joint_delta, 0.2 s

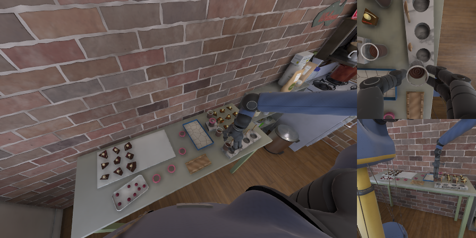R joints 83 74 -110 126 -69 -18 -53, 491 -446 119, 0 0 -100, -98 -21 0, 44, tips 0 -33 176, 15 32 178, -15 33 178. Torso joints 920. Base. Camera 131 -24 882, 64 -12 -76, -19 -98 0

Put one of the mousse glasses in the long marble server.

R520532477496506504408485t500511497i500493498m500491498 B500500500
